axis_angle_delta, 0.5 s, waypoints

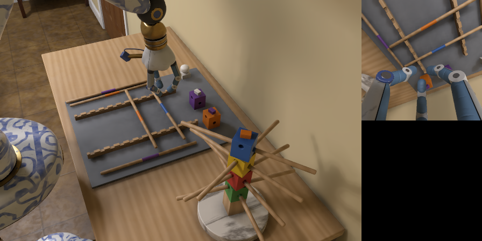R 547 96 169, 9 0 -100, 83 56 7, 22, tips 0 -19 147, 16 9 146, -16 9 147. Base. Camera 284 -680 807, 28 67 -68, 92 -38 0

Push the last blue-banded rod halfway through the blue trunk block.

position: 3.0 6.3 -10.5; rotation: 0.05 0.16 -0.99 32.9; gripper: 2.2; thumb: 0.0 0.0 0.0; index: 0.0 0.0 0.0; middle: -0.1 0.0 -0.1
